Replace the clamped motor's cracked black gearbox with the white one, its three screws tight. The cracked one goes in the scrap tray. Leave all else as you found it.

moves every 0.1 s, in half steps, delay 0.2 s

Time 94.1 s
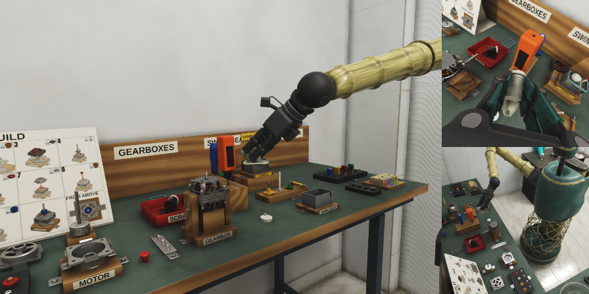C507 R518529450442568544560499580027e669464453

R420482436500524500500
R420484435500524500500e344434488
R426484437500522500500
R433484440500520500500
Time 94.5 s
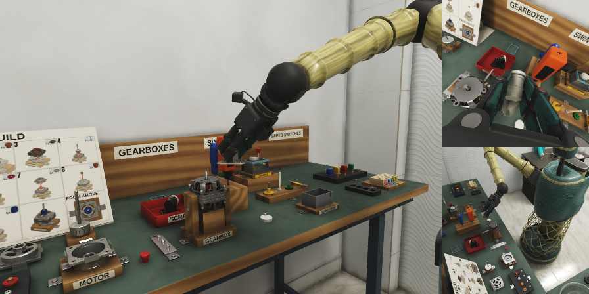C507 R501526436450568554573500568027e636445454

R448488445500518500500
R468500455500514500500
R484510470500510500500
R496516488
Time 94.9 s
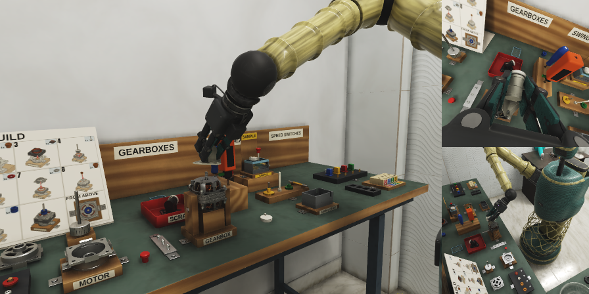C507 R488523423459568560583500556027e607434447

R500516496
hold
hold
hold
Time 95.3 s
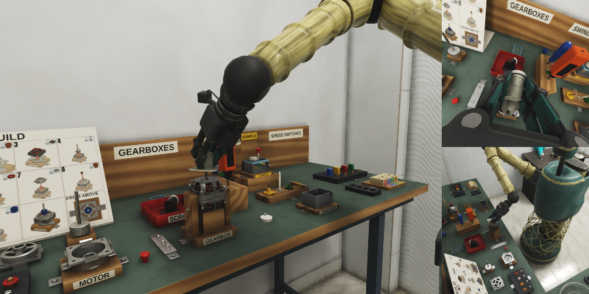C507 R487526420461568562584500554027e598433446

hold
hold
R500500500
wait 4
R498498499
R499496497
R499498497
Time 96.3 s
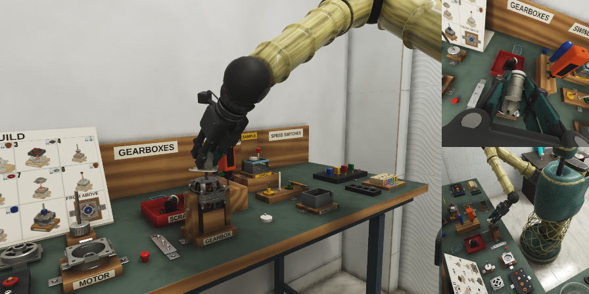C507 R487526420461568562584500554027e598433446

hold
hold
hold
R501502498
R501506496
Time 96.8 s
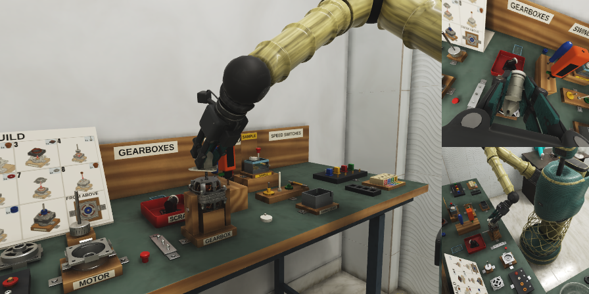C507 R487526420461568562584500554027e598433446

R499510497
R498512499
R500512500
R500500500
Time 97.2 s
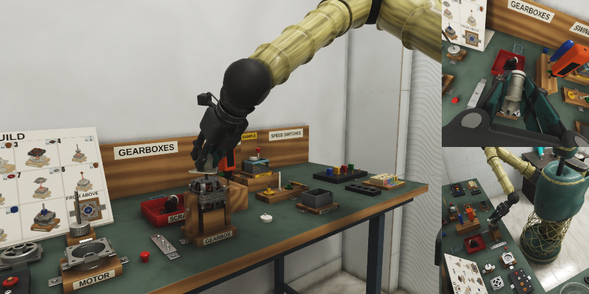C507 R487528420461568562584500554027e597434446

R500496500
hold
hold
hold
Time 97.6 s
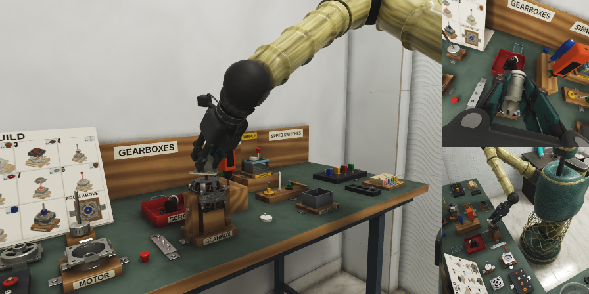C507 R487528420461568562584500554027e597434446

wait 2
R501496498
R501492498
hold
R501498496
hold
